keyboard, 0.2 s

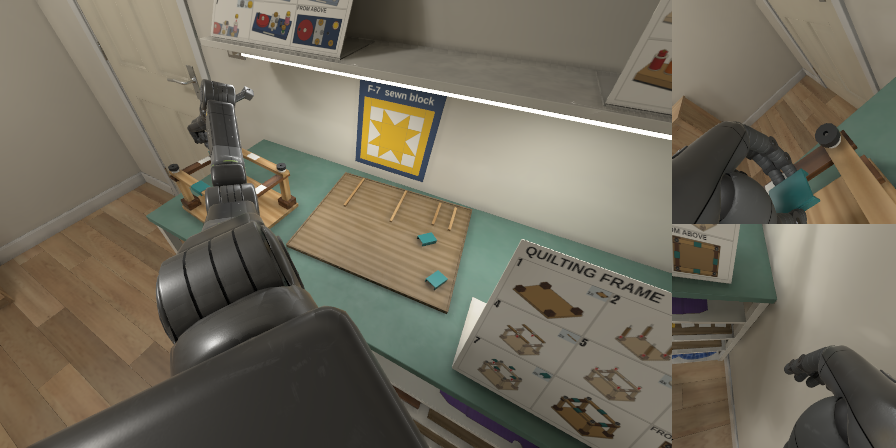R 430 414 -279, -24 97 -8, 92 26 30, 96, tips 15 -12 123, 21 106 124, 4 106 125, -13 107 122, -28 104 102. L -368 441 750, -7 100 5, 79 9 -61, 28, tips 15 -23 125, 24 -66 125, 7 -65 125, -10 -43 56, -22 -41 51. Base. Head 62 46. Camera 618, 0 72 70, 100 0 0

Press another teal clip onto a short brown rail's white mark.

L> a32 f8 q1 x15
